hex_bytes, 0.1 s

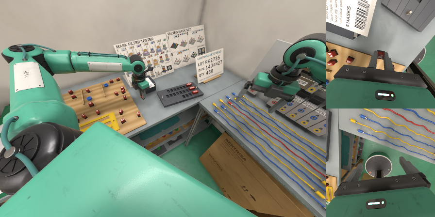R 373 335 293, 0 100 0, 87 0 -49, 110. L -130 485 499, -1 100 -1, 66 0 -75, 19. Base. Head 29 51. Camera 567, 0 78 63, 100 0 0

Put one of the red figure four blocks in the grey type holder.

80080080080080080000092F8A07FA8067F6858FFF800800800800800
